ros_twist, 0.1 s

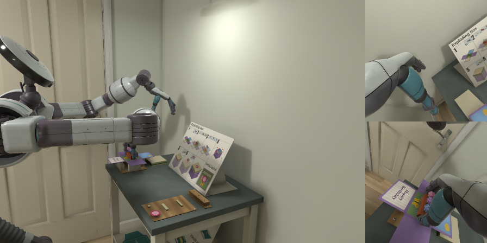R 607 251 885, 0 2 -100, -17 99 2, 72, tips 21 13 153, 34 105 155, 9 105 154. L 834 370 1098, 0 0 -100, -100 0 0, 119, tips 22 14 152, 30 -130 154, 6 -130 154. Base. Camera 351 -1244 1400, 35 91 -21, 93 -36 2

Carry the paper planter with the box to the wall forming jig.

right_twist: {linear: {x: -0.004, y: 0.005, z: -0.036}, angular: {x: 0.00, y: 0.00, z: 0.00}}
right_gripper: {position: 0.057}
right_thumb: {thumb_x: 0.000, thumb_y: 0.000, thumb_z: 0.000}
right_index: {index_x: 0.000, index_y: 0.000, index_z: 0.000}
right_middle: {middle_x: 0.000, middle_y: 0.000, middle_z: 0.000}
left_twist: {linear: {x: 0.000, y: 0.000, z: 0.000}, angular: {x: 0.00, y: 0.00, z: 0.00}}
left_gripper: {position: 0.119}
left_thumb: {thumb_x: 0.000, thumb_y: 0.000, thumb_z: 0.000}
left_index: {index_x: 0.000, index_y: 0.000, index_z: 0.000}
left_middle: {middle_x: 0.000, middle_y: 0.000, middle_z: 0.000}
cmd_vel: {linear: {x: 0.000, y: 0.000}, angular: {z: 0.00}}
